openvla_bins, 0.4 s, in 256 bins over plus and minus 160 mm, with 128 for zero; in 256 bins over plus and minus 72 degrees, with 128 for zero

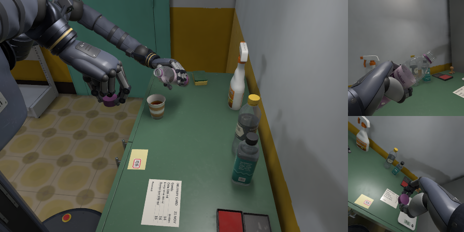R -143 -42 523, 1 76 65, 100 5 -7, 24, tips 15 27 124, 24 65 125, 6 65 125, -10 43 55, -22 42 51. L 1 -119 881, 33 92 -19, -77 38 51, 24, tips 16 -28 122, 21 -70 124, 4 -63 123, -12 -66 121, -27 -75 109. Camera 1506, -2 -76 -65

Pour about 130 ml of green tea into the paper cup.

128 128 128 128 128 128 23 128 128 128 128 128 128 128 128 128 128 128 128 128 128 128 111 164 67 109 120 140 25 128 128 128 128 128 128 128 128 128 128 128 128 128 128 128
